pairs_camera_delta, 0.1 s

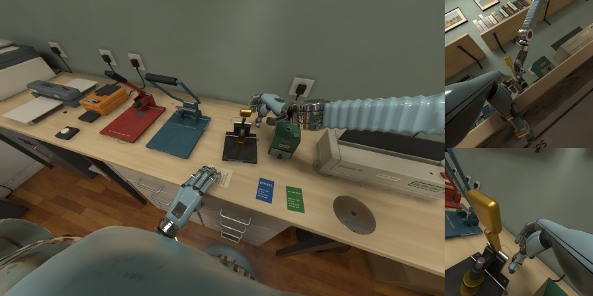R 133 -126 592, -26 51 82, -19 -86 48, 60, tips 16 51 128, 25 127 127, 6 127 127, -11 128 122, -27 131 106. L -50 152 545, 37 4 93, -41 90 13, 108, tips 16 -23 126, 25 -155 127, 7 -155 127, -11 -156 122, -28 -156 103. Head 19 51. Camera 1362, 0 -63 -77

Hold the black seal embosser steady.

R: position x=-6 y=+11 z=+15 rotation rx=-1.0 ry=-0.2 rz=-4.2 grip=+1 thumb thumb_x=+0 thumb_y=+0 thumb_z=-1 index index_x=+0 index_y=+0 index_z=+0 middle middle_x=+0 middle_y=+0 middle_z=+0 ring ring_x=+0 ring_y=+0 ring_z=+0 little little_x=+0 little_y=+1 little_z=-1 | L: position x=+1 y=+3 z=+7
